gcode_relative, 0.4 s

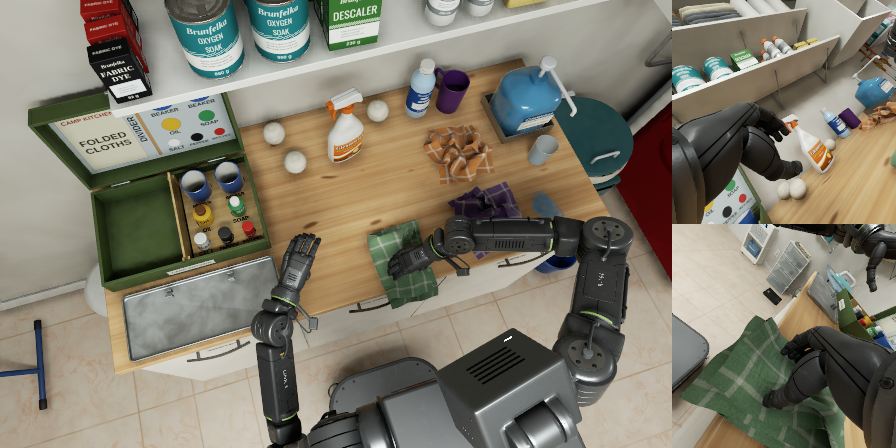R 391 -77 917, 0 1 -100, 0 100 1, 60, tips 11 4 105, 17 75 106, 3 78 106, -10 76 102, -23 78 91. L 473 149 1071, 64 -51 -58, -45 36 -82, 38, tips 13 -14 104, 18 -65 105, 3 -65 105, -11 -65 102, -24 -66 92. Base. Camera 141 207 2077, 35 -12 -93, -29 -96 1

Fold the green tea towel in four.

T1 G91 G1 X-1.7 Y0.5 Z0.2 A0.2 B0.1 C0.4 S58.6
T1 M100 (thumb) -1.0 -7.1 -0.6
T1 M100 (index) -0.1 1.1 -0.1
T1 M100 (ring) 0.1 -2.6 0.0
T1 M100 (little) 0.0 -2.4 0.8
T2 G91 G1 X0.0 Y0.0 Z0.0 A0.0 B0.0 C0.0 S38.7
